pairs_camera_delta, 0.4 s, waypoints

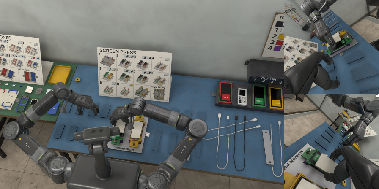R -116 156 1798, 5 51 86, -98 -13 13, 46, tips 16 15 124, 23 76 125, 6 77 125, -10 41 58, -22 41 52. L -292 102 1822, 6 57 82, -100 3 5, 60, tips 15 -9 125, 24 -84 125, 7 -84 125, -9 -40 66, -21 -39 59. Base. Camera 1635, -6 -57 -82

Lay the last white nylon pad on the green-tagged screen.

R: position x=-16 y=+11 z=+12 rotation rx=+0.1 ry=-0.2 rz=+0.2 grip=-15 thumb thumb_x=+1 thumb_y=+8 thumb_z=-1 index index_x=+0 index_y=-3 index_z=+0 middle middle_x=+0 middle_y=-4 middle_z=-1 ring ring_x=+0 ring_y=-1 ring_z=+1 little little_x=+1 little_y=-1 little_z=+1 | L: position x=+0 y=+0 z=+1 grip=+1 thumb thumb_x=+0 thumb_y=+0 thumb_z=+0 index index_x=+0 index_y=+0 index_z=+0 middle middle_x=+0 middle_y=+0 middle_z=+0 ring ring_x=+0 ring_y=+0 ring_z=+0 little little_x=+0 little_y=+0 little_z=+0
